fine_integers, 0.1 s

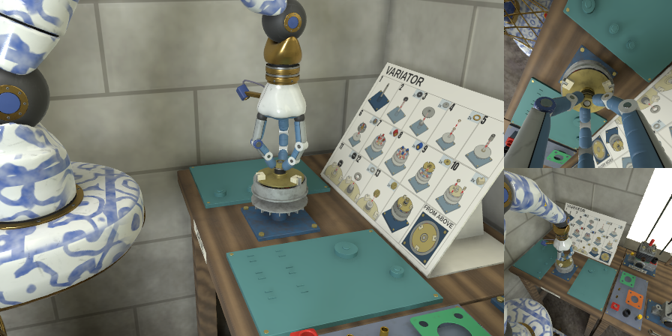R 489 59 932, 0 0 -100, 100 9 0, 16, tips 0 -16 147, 10 10 146, -17 4 147. Base. Camera 205 -702 1265, 26 88 -40, 96 -29 0
48927,5950,93217,-21161,-23172,-37,1643,0,-1634,14667,1046,1026,14590,-1716,413,14681,0,0,0

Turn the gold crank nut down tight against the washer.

48944,5819,93236,-21089,-23238,-24,1856,0,-1723,14664,1088,1069,14567,-1901,458,14677,-13,-2,2
